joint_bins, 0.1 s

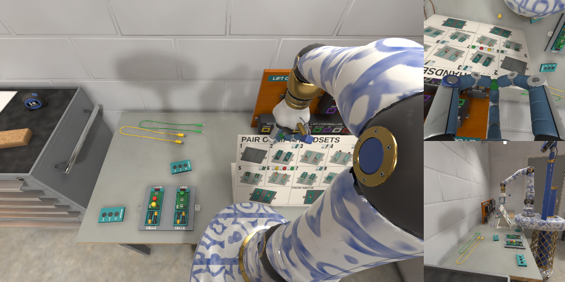R joints 18 -4 8 123 0 61 -78, 371 -55 303, 0 -1 -100, 36 93 -1, 12, tips 0 -14 132, 12 6 132, -12 7 132. Torso joints 580. Base. Camera 12 151 794, 58 0 -82, 0 -100 0

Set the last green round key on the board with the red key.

121 127 136 129 129 128 145 0 128 128 128 128 128 128 128 128 128 128 128 128 128
